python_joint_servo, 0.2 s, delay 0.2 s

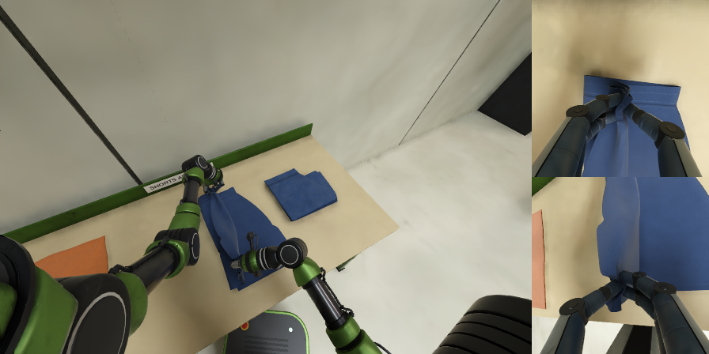R joints -37 -16 118 57 -71 90, 310 109 1006, 19 47 -86, 45 -82 -34, 0, tips 0 -6 143, 12 7 147, -12 7 145. L joints 11 27 60 28 -71 102, 657 306 906, 2 19 -98, 52 -84 -15, 0, tips 0 11 144, 12 -6 147, -12 -7 145. Torso joints 771. Base. Head 4 53. Camera 107 7 1769, 60 5 -80, 8 -100 0
right.servo_j([-0.652, -0.282, 2.058, 0.993, -1.244, 1.567])
right.gripper.move(0.000)
right.move_thumb(0.000, -0.006, 0.143)
right.move_index(0.012, 0.007, 0.147)
right.move_middle(-0.012, 0.007, 0.145)
left.servo_j([0.188, 0.468, 1.042, 0.497, -1.241, 1.783])
left.gripper.move(0.000)
left.move_thumb(0.000, 0.011, 0.144)
left.move_index(0.012, -0.006, 0.147)
left.move_middle(-0.012, -0.007, 0.145)
torso.move(0.771)
base.move(0.000, 0.000, 0.000)
head.move(0.077, 0.921)

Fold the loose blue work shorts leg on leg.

right.servo_j([-0.513, -0.271, 2.010, 1.078, -1.371, 1.475])
right.move_thumb(0.000, 0.015, 0.131)
right.move_index(0.012, -0.014, 0.136)
right.move_middle(-0.012, -0.008, 0.137)
left.servo_j([0.150, 0.474, 1.023, 0.432, -1.211, 1.807])
left.move_thumb(0.000, -0.014, 0.131)
left.move_index(0.012, 0.017, 0.135)
left.move_middle(-0.012, 0.008, 0.137)
